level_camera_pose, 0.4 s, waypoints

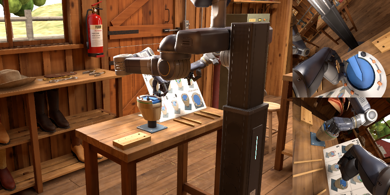R 238 376 1761, -17 97 19, -98 -16 -6, 0, tips 21 44 80, 17 48 125, 7 44 74, -10 40 66, -22 39 60. L 71 424 1652, 0 100 0, -72 -1 70, 5, tips 18 -32 106, 18 -60 108, 7 -45 63, -10 -43 56, -22 -42 51. Base. Camera 1394, 0 25 97, 100 1 0
R560594690483597519402484494000t500500500i500500500m500500500r500500500l500500500 L518606663500600500428499570005t500500500i500500500m500500500r500500500l500500500 B500500500

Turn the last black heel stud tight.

L517606663500600500400500505012t500505501i500494500m500501506r500502504l500501503
